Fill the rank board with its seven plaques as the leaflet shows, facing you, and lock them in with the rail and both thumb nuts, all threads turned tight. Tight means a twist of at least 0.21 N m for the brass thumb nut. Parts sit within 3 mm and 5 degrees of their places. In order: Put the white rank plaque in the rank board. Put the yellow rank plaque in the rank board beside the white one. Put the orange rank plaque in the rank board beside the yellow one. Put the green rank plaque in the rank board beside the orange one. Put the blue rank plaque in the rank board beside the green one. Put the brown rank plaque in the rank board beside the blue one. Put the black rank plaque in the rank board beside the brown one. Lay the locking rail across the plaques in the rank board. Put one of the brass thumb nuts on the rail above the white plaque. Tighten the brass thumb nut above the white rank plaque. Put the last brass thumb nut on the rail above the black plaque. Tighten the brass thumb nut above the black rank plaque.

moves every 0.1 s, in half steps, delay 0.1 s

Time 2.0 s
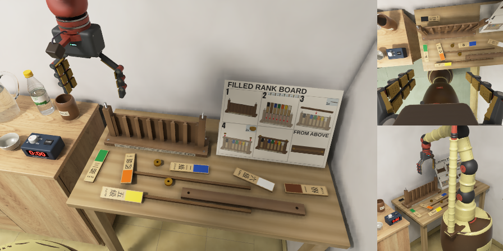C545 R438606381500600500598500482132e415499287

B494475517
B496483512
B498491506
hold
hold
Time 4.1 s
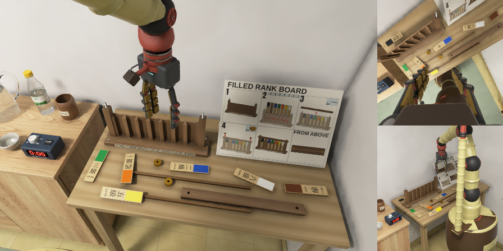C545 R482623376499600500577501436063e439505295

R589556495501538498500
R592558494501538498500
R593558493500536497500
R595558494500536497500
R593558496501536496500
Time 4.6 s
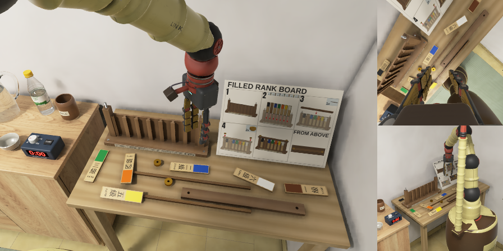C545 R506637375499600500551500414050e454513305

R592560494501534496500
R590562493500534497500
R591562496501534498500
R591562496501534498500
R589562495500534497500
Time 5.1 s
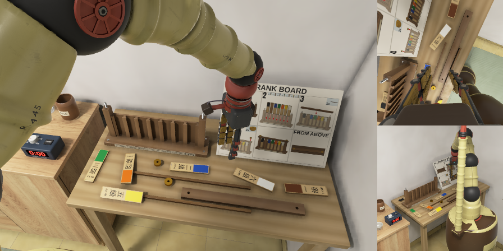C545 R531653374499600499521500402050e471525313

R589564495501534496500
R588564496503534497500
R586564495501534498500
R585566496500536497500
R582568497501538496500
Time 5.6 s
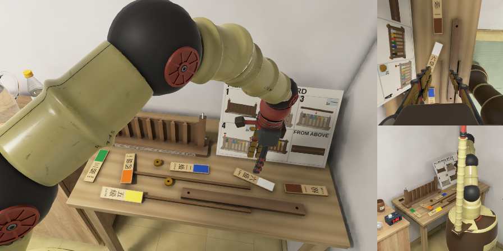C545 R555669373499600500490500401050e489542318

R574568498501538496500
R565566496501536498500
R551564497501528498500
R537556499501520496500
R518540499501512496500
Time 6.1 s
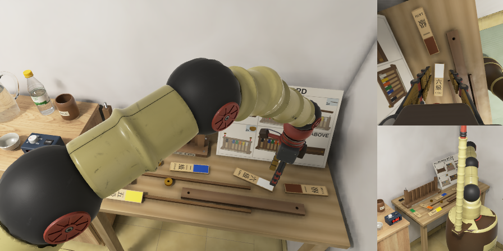C545 R573687372498600500459499409050e502562321

R506522499
R502508501
hold
hold
hold
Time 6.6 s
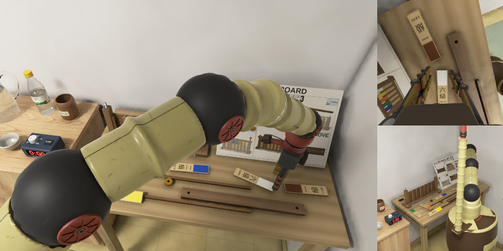C545 R576693372500600500454500411050e505568321

hold
hold
R497500497
hold
R497500497
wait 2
R498506496
R497516495500502500500
R496528492
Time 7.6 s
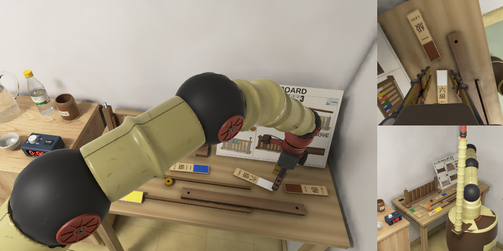C545 R576693372500600500455500411050e505567321

R496534492
R496532492
R497524495500500500475
R497516497
R498510499
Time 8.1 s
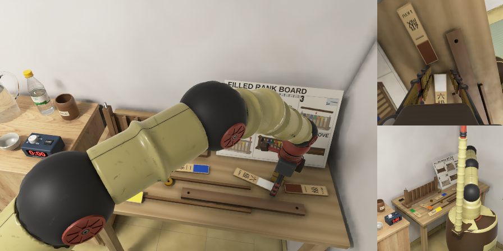C545 R576701370500600500454500411050e506572322

hold
hold
R497502497
hold
hold
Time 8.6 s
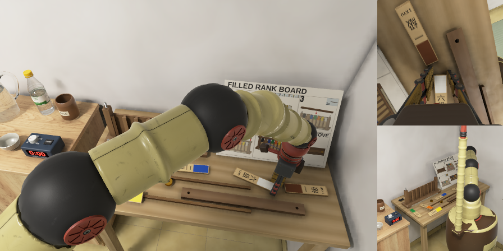C545 R576702370500600500454500411037e506573322

hold
R497492497501500498500
R496478499
R492456504505494494500
R487440507508488486500
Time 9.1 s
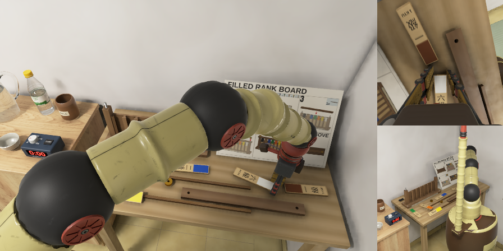C545 R576700370501600500454501411037e505570321

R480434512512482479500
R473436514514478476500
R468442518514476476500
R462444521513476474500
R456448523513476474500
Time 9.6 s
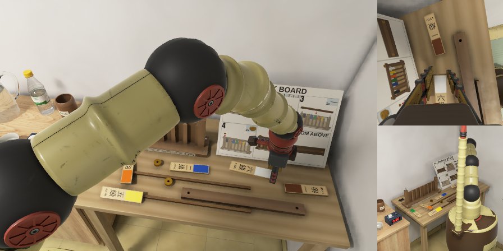C545 R570684374518598513471518406037e494550317

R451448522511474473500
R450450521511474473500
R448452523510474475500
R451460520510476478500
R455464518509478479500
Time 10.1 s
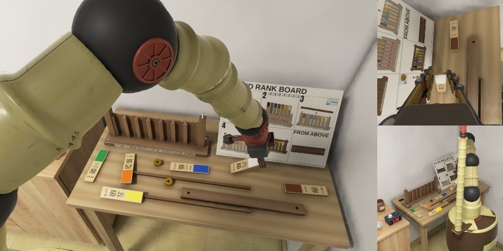C545 R558671380536589529499532405037e479535312

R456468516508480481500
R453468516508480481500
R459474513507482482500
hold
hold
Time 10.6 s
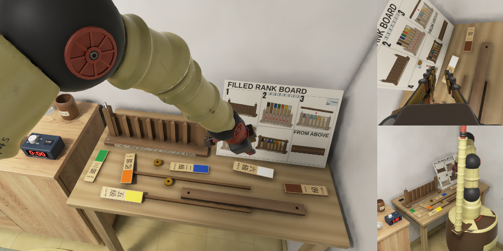C545 R547662385544578544523537410025e467531306

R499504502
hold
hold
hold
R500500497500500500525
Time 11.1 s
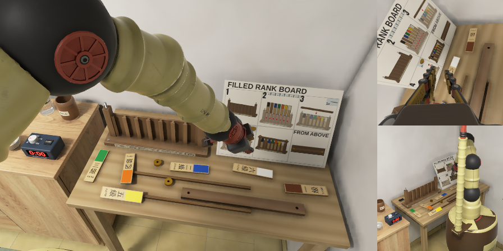C545 R546662385544578544524537410025e466531306

R503494497497502503500
R507488498497504507500
R517488501492508517500
R528496500487512523500
R544508499484514526500
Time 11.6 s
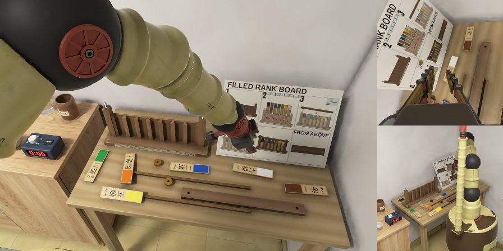C545 R549660385540583539517534408037e467530306

R554526497483516527500
R561542498483518527500
R564552500482520526500
R564562500482520526500
R562568499483518525500
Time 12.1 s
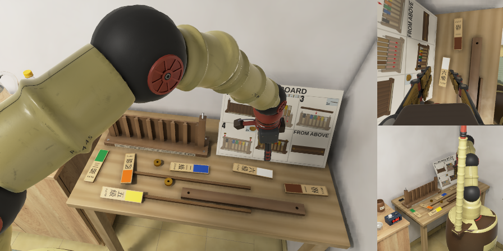C545 R565669386521596519495520402050e483542315

R555574498483518525500
R547574499482518522500
R532572498486514517500
R518564499490508512500
R508542499495504506500
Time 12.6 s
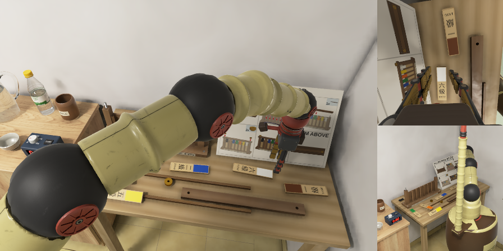C545 R577688386502600501478502402050e501571326

R503524500
hold
R497504497
hold
hold
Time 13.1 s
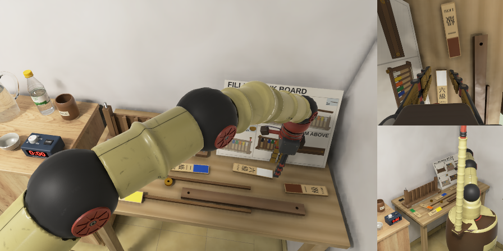C545 R578693386500600500477500403050e504579327

R497508497
R498516496
R498528493
R498532493500498500500
R497530495
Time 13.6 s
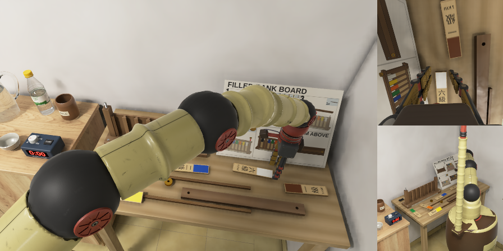C545 R578697385500600500477500403050e504581327

R497524497500500500475
R497516497
R498510499
hold
hold
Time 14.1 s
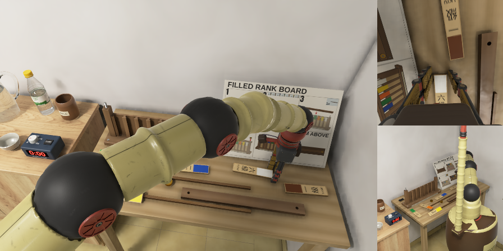C545 R578702385500600500478500403043e505584328

hold
hold
hold
hold
R497494497501498498500
R494484498503498497500
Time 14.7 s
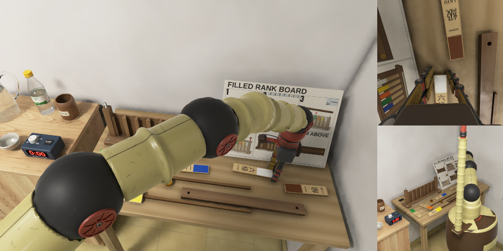C545 R578702385500600500478500403037e505585328

R490464500508494491500
R482452501513488484500
R473442501516484477500
R464444500516482474500
R458442502517480473500
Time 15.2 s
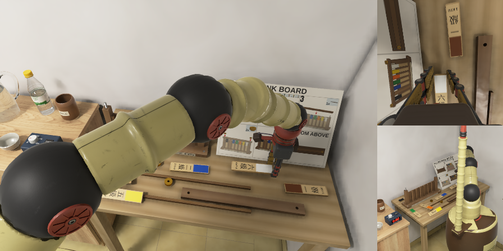C545 R575693385511599509486510402037e499568324

R452440502516480474500
R446436503514480473500
R441436504513478474500
R438438504513476474500
R439440502513478474500
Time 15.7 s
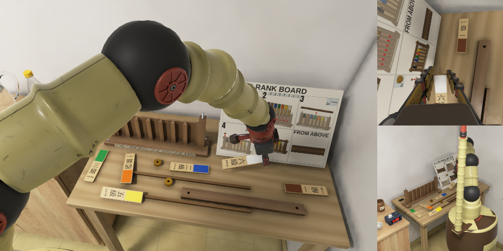C545 R562677386532591527509525404037e482544316

R446450503510482478500
R453460504507486482500
R458468505507486485500
R458466505508484483500
R453462504509482482500
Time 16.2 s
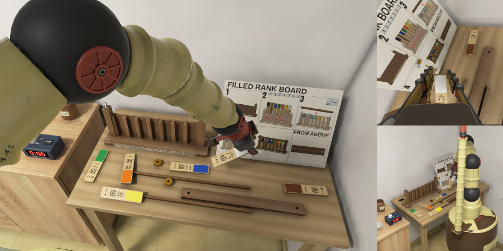C545 R549664387543580541530530409037e466536307

R448460504511480480500
R441460506512476479500
R438460507512472476500
R438462507512472476500
R438462507513472477500
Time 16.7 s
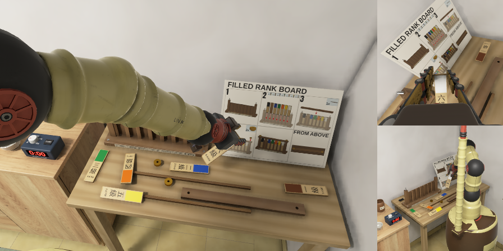C545 R535653389548567557553530421037e450537293

R438464510513472477500
R440468511515472478500
R443470510516472477500
R446472510516472477500
R447472511519474477500
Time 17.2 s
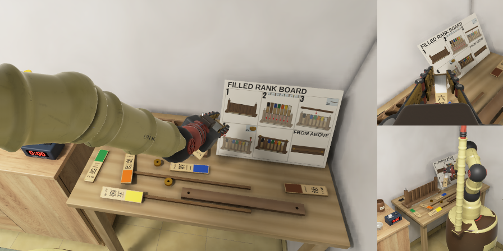C545 R520643391544548576576525440037e442536285

R449474513519474477500
R452478512519474477500
R456480513520474478500
R460486514522474479500
R466486516522476479500
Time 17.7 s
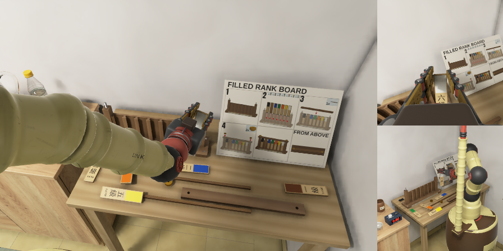C545 R506636395532526591592514463037e440539282

R471490517521478481500
R477492515519482482500
R483496515517484485500
R486496514514488488500
R491498518508492493500
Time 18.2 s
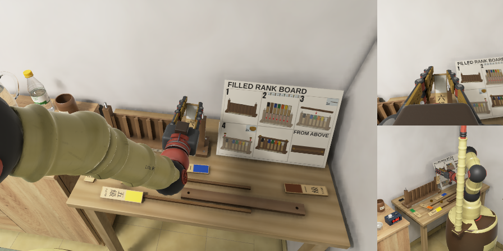C545 R499633400518505598598503482037e444547286

R494498521505496497500
R499498517
R500502510500498500500
Re542462547
R500500500
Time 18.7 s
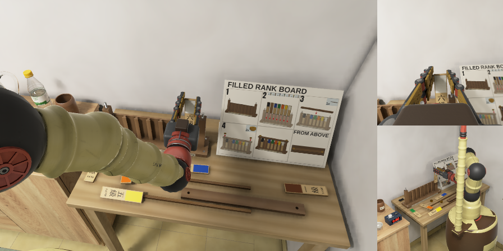C545 R498633404514500599599501486037e447550290

Re534468540
R498500499501500498500
hold
hold
R501500506
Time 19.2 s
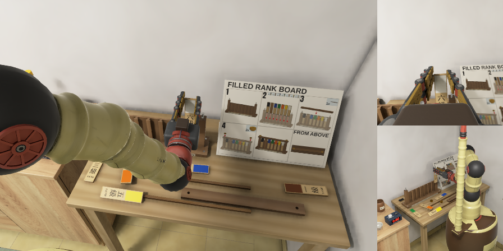C545 R498633405513500599599500487037e450547293

R502500517
R503500531
R504502537
R504502537
R503504528
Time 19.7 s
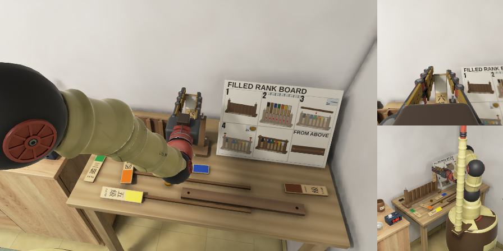C545 R499633411513500599599500487037e451548297

R502506517
R501510506
R499510502
R498512499
R498510499
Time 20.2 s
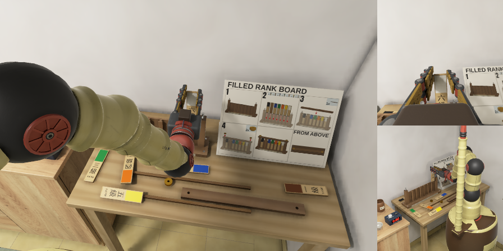C545 R500635415513500599599500487037e452550300

R500508497
hold
hold
hold
R498508499
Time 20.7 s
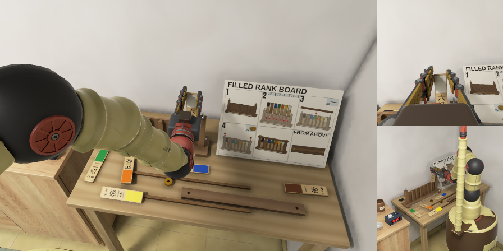C545 R500636415513500599599500487037e453551301

R498520499
R498542499
R500562497
R500578497
R500584497
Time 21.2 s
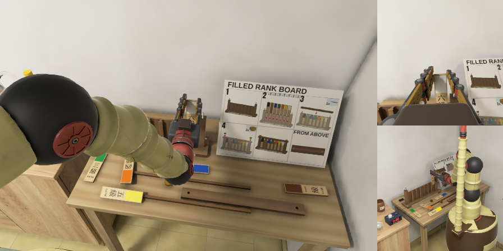C545 R500646416513500599599500487037e455557304

R498574496500502500500
R498558496
R497534497
R498518499500500500510
R498506499500500500507
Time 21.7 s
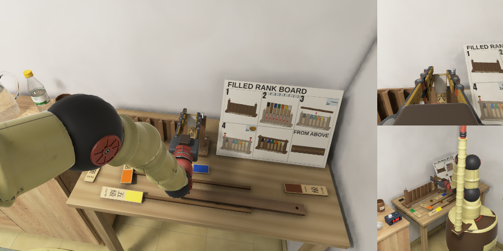C545 R499661416514500599599500486037e460569310

hold
hold
hold
Re523478526
hold
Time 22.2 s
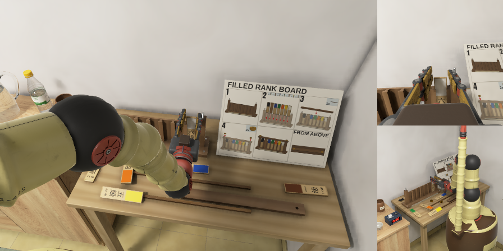C545 R499661416514500599599500486044e460570310

hold
hold
Re511488512
Re511488512
hold
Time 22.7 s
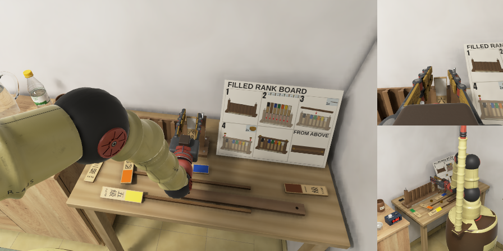C545 R499661416514500599599500486044e462568312

hold
R499496492500500500500
R497490485499500502506
R495484478495504506500
R491482472490506512500
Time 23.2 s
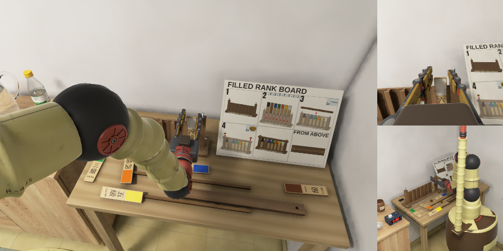C545 R499660414514501599599501486044e462566312

R489486473484508520500
R487492474479510526500
R483498473477512528500
R481502472477514528500
R478506470477514528500
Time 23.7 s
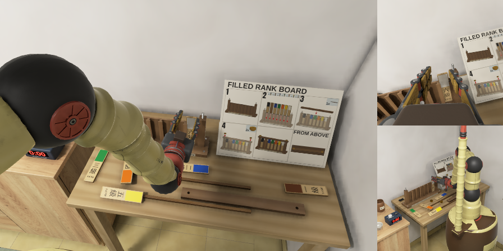C545 R496658407521521596595518475050e455551306

R477508468477514528500
R475512464479514529500
R475512464479516529500
R473514463479516529500
R470516461479516526500
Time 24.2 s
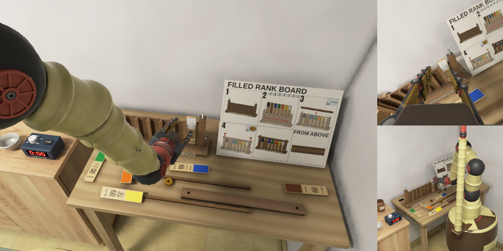C545 R490660398525545586583535457050e447538300

R469520459479518526500
R467518461479518526500
R469520459479518526500
R469522459480520525500
R469526459480520525500
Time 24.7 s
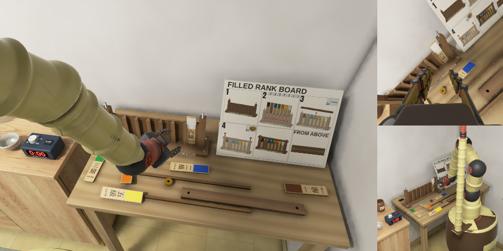C545 R482665387524566571565543437050e441529295

R466526460480520525500
R467526458478522524500
R469526459478524524500
R470526461478524524500
R469528462480524522500
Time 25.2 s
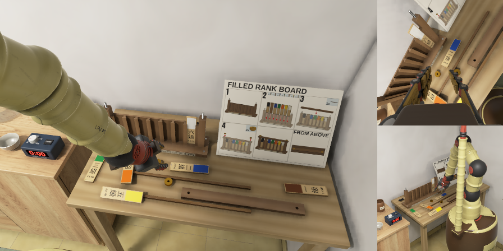C545 R473671377521583552540542418050e437524295

R470528463478524521500
R470530463478524521500
R472530467478524521500
R472530467477524520500
R474530469475524518500
